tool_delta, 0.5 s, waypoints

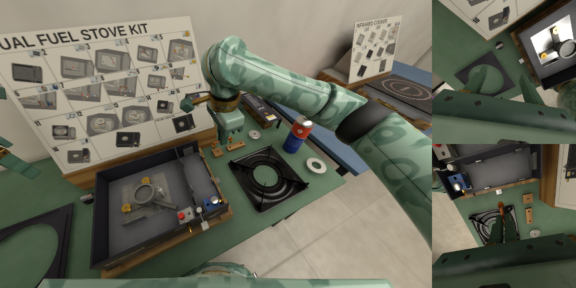R 19 330 297, 0 100 1, -42 -1 91, 5. L -431 289 177, 0 100 0, 94 0 -34, 67. Base. Head 0 50. Camera 545, 0 76 64, 100 0 0

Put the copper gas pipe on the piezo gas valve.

R621398510501501501495 L500500500 B500500500
